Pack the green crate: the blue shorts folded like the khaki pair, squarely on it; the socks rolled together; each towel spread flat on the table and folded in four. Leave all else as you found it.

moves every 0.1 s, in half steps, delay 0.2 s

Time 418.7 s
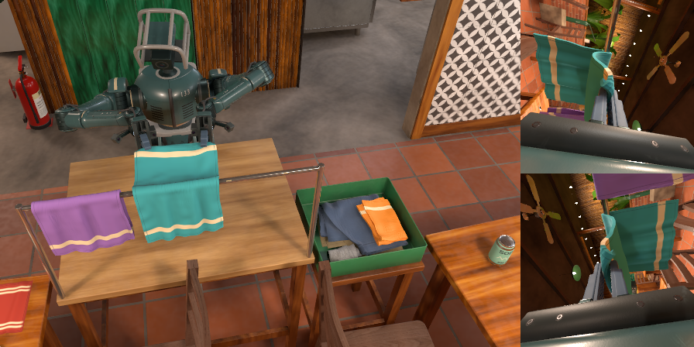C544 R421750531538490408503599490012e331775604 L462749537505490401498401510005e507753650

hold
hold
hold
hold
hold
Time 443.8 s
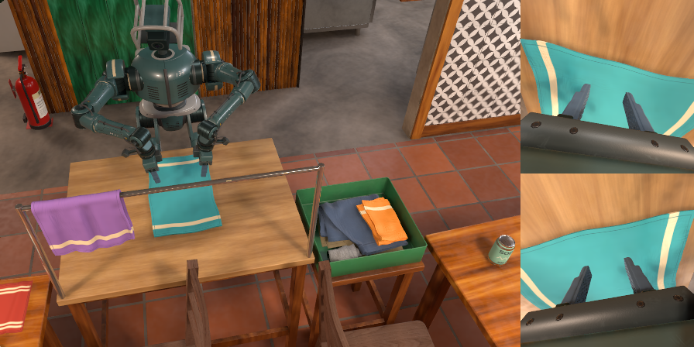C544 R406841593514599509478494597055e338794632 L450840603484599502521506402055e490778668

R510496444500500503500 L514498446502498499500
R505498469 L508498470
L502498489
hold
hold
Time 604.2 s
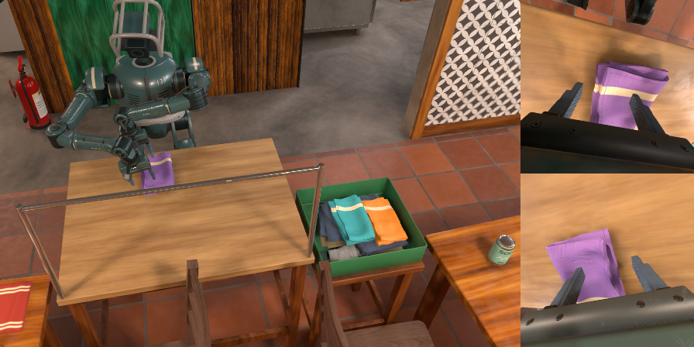C544 R390850599517597518405521479078e311806616 L383849630523597491596479521078e443779643

R503524500 L503524500
R501524502e500504500 L500522500
L500514500
R500504500 L500506500
hold
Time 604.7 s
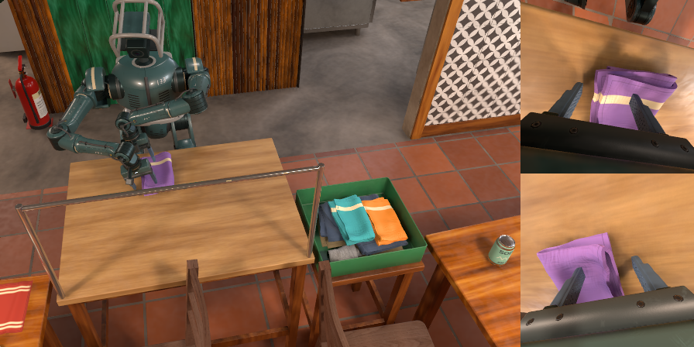C544 R391856599517597518405521479078e311807616 L383855630523597491596479521078e442782642

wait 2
R500502500 L500502500
R500504500 L500504500
R503506500 L502506499
R503506500 L502506499
R501506502
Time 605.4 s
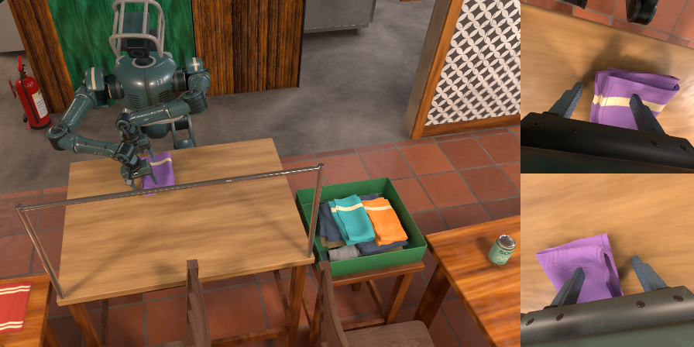C544 R391857599517597518405521479078e311808616 L384856630523597491596479521078e442782642

L502506499
R501506502
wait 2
R504506502500500500492 L504506499502500499493
R507508503 L507506500
R511506502500500497490 L511504502500498497490
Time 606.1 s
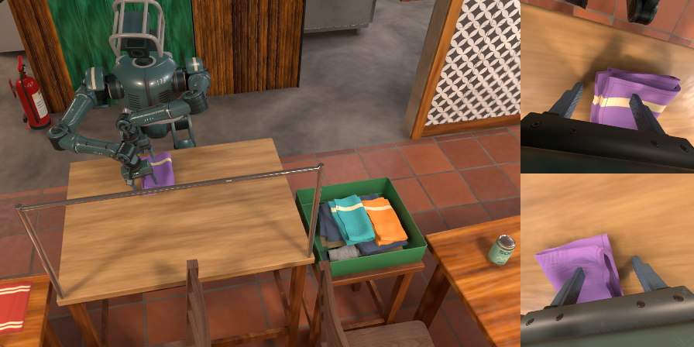C544 R391857599517597518404520479077e312808616 L384856630522597491596480521077e443782642

R512504504502500496500 L514504502501498494500
R509502503503500493492 L511502502503500493493
R512502504501500492500 L511502502501500492500
R508502501501500492494 L511502502501500492490
R511502502503500493500 L511502502501500492500
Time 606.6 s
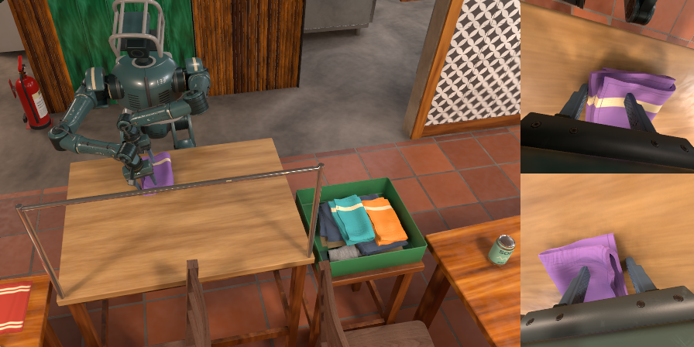C544 R393857600519597518405522479056e312809616 L385856631525597492595477521057e443782642

R508502501503500493492 L508502501501500492495
R511504502503498491500 L510502500501500492500
R508502501502500489494 L510502500501500492493
R508504501502500489500 L510502500502500489500
R508504501502500489493 L508502501504500488493
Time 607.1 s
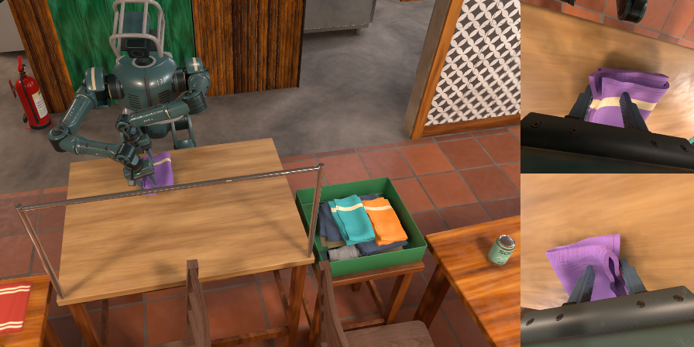C544 R395857600525595520407529479039e311811616 L388856631531595493593471521040e441782642

R511504502504500488500 L508502501502500486500
R508502501504500485494 L508502501502500486494
R508502501505500482500 L508502501503500483500
R508502501503500481492 L508500501505500482493
R510504500503500481500 L509502503505500482500
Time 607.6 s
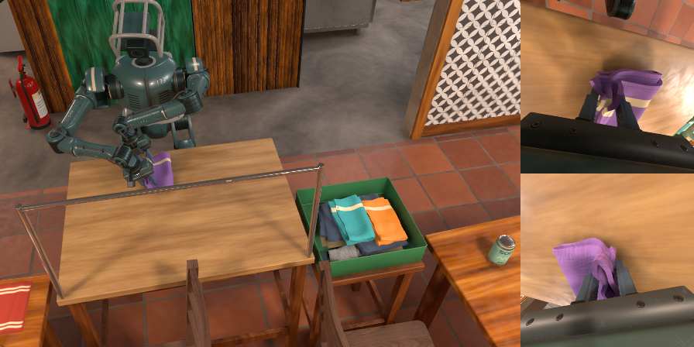C544 R397857601536591522410540481026e307814617 L390856631542591495589460520026e436782642

R508504501502500486492 L507502503502502486492
R508506501 L507504503
R507506500499500498493 L506506501502500499492
R507506500500500500500 L508506501
R504506499500500500494 L506504501500500500493
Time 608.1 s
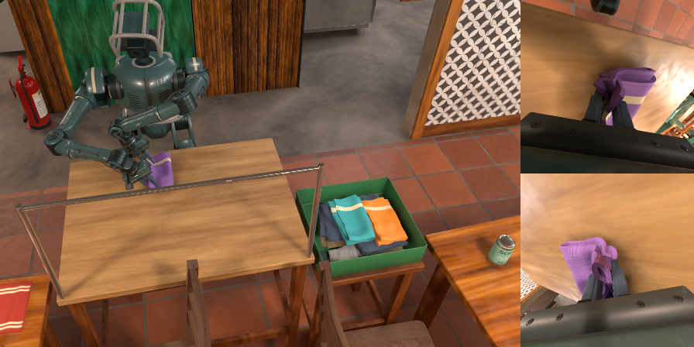C544 R398857601546585524416551482012e305817619 L391856632552585497584449519014e432783642

R504508499501500502494 L504504502500500500493
R502508499500500503495 L503504500501500502493
R502506499498500501495
R500506497500500500495 L501506502
hold
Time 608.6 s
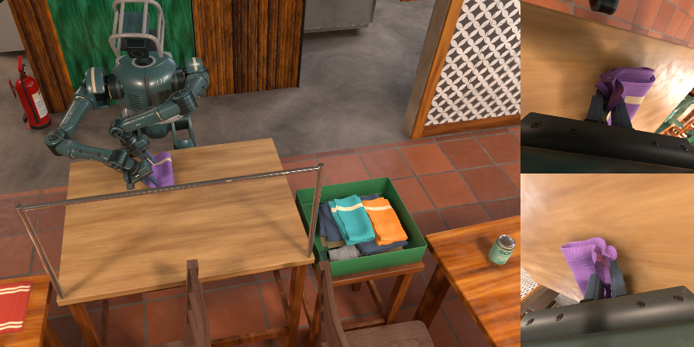C544 R399857602546585524416551481011e306817618 L392856632552585497584449519013e433783642

hold
hold
R502500499498500504500 L501496502
R502492499496502505500 L503488500501500504500
R504482499495502506500 L506478501500498507500
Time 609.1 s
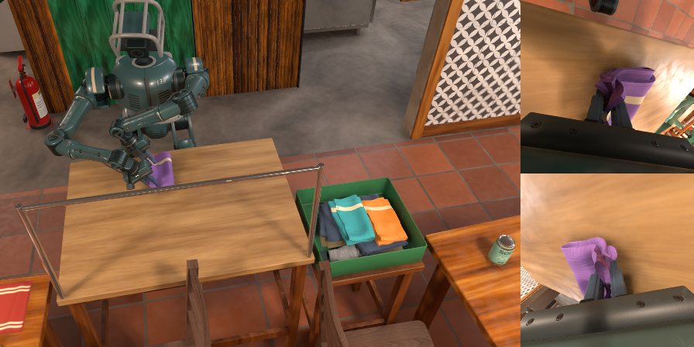C544 R399856601546585525416551481010e306817618 L392856632552585497584449519012e433783642

R507472500495500506500 L508468501501498509500
R511466502496500508500 L509464503501498509500
R513464501497500507500 L513464501500500507500
R514464502499500506500 L515466504499500506500
R518466505499500506500 L518468505499500506500
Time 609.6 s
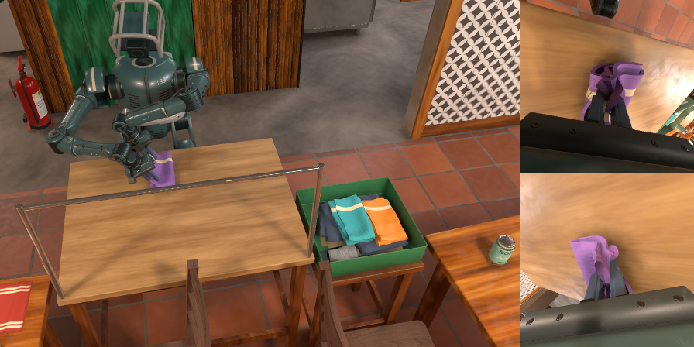C544 R401850602541589521413545480009e310812617 L394848633547588498587455519012e440778643

R517474503499500506500 L517474503499500506500
R514482502 L513482501
R506490501 L506490501500500503500
R503496500
L500500500
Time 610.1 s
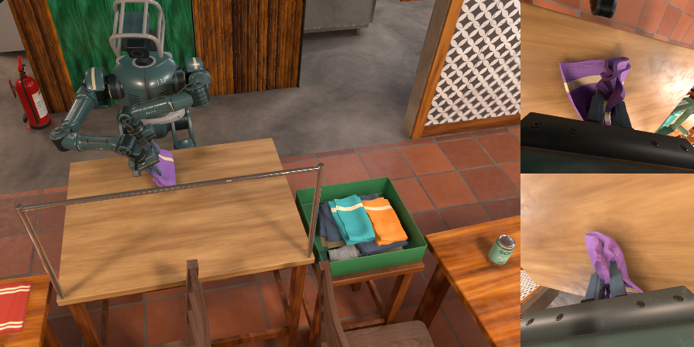C544 R405843603538590521411542480009e315808615 L398842633543590497589458519012e446775645

hold
hold
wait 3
R496504501 L497504500
R492508499 L492510499499500498500
R486514498500500497500 L488516496499500496500
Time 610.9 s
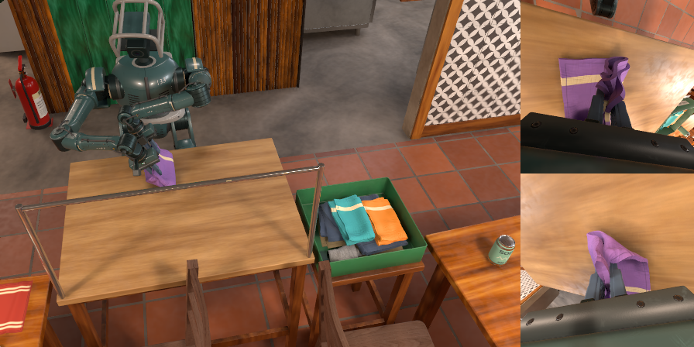C544 R405844603538590521411542480009e314808615 L398842633543590497589458519012e446775645

R483520497502500496500 L485522496499500496500
R483524497502500496500 L485524496499500496500
R486524498502500496500e483508504 L485526496
R489526498 L486526498
R488526496 L489528498
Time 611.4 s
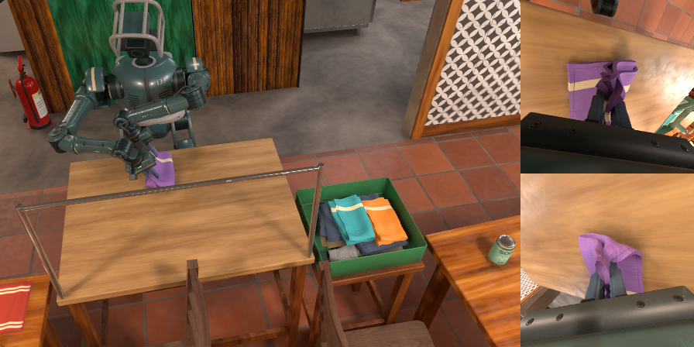C544 R401849602541589522413545481009e310812617 L394848632547588497587455520012e440778643

R492524499500500503500 L492524499
R494516499 L494516499500500503500
R497510500500500503500 L497508500
L500504500
hold
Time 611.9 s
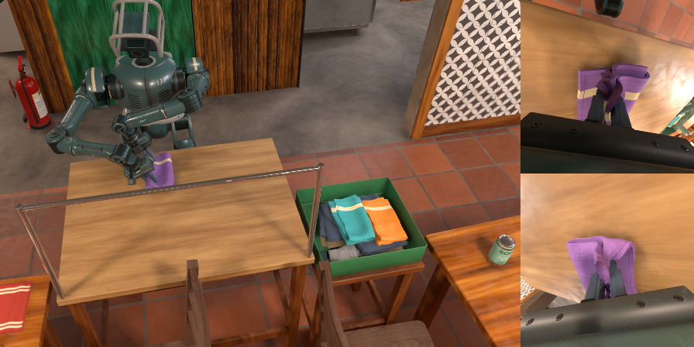C544 R399854601540589522412544481009e308813617 L392853632546589497588456520012e438781642

hold
R498500501501500504500 L498500501499500506506e504492502
R497500500499500508517 L496500501499500508515
R493500497496500512500 L492500499498500514500
R488502496497500517533 L488500496497502517519
R483502497497500519500 L483500497497502519500
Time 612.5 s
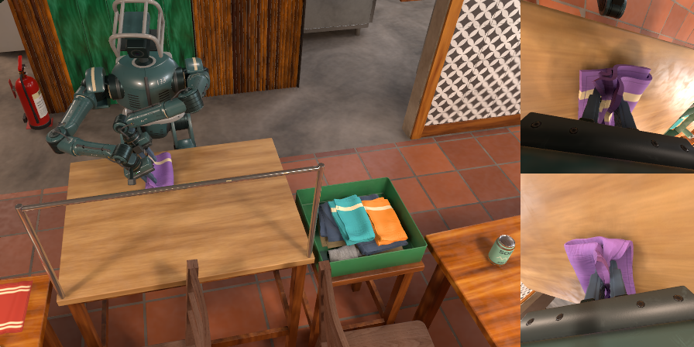C544 R399854601536591521411540481016e310812617 L392853632542591496589460520027e440780643

R481500497496500522532 L482500498496500522526
R478500496496500522500 L481500497496498522500
R478500496497500519531 L478500493495500521527
R478498496496500515500 L477500494496500515500
R479498495496500512522 L478500496498500511518
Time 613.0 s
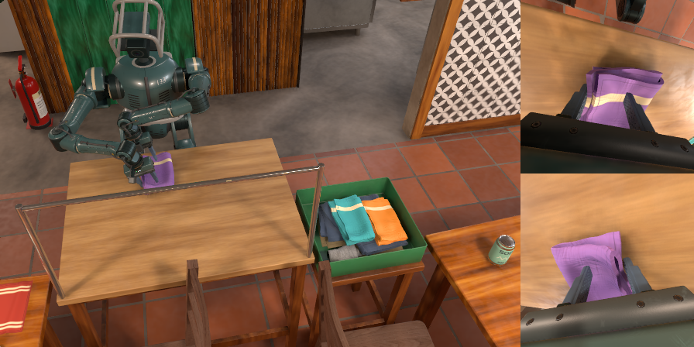C544 R394854600519596518405523479061e313808616 L387853631525597492595477521065e446781643

R482500495499500508500 L481500497499500508500
R486500498499500506500 L486500498499500506500
R492500499
L497500500500500503500
hold
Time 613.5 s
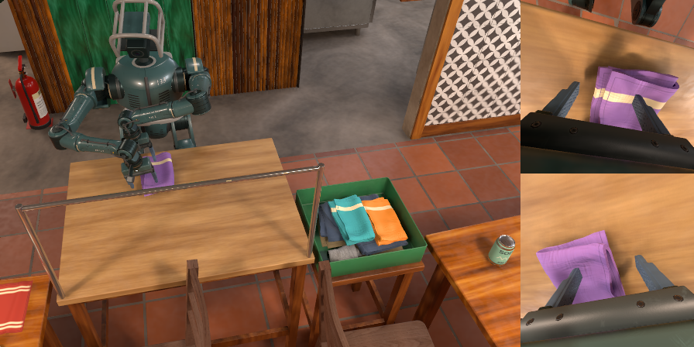C544 R389854599511598516403514479088e313806615 L382853630517598490597486521088e446782642

L500500500500500500500
L503500500
R509500499 L509500499
R516500499 L515502497502500499500
R516500499 L513502498
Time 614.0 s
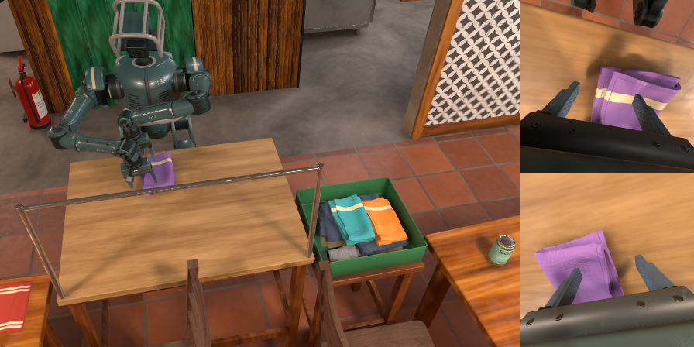C544 R389854599511598516403514479088e313806615 L382853630516598490597486521088e447782642

R510502500499498498500 L510504500502498496500
R506508501 L506510501
R503514500 L503514500
R500512500 L500510500
hold
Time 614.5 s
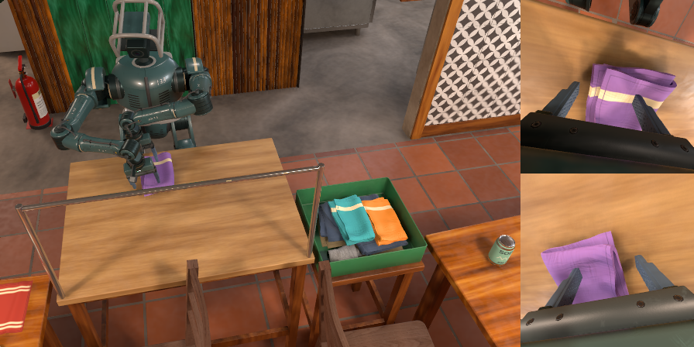C544 R392855599511598515404515478088e315807615 L385854630518598492596484522088e448783642

hold
hold
R500502500 L500502500
R501506502 L500504500
R501508502 L502508499
R501508502 L502508499
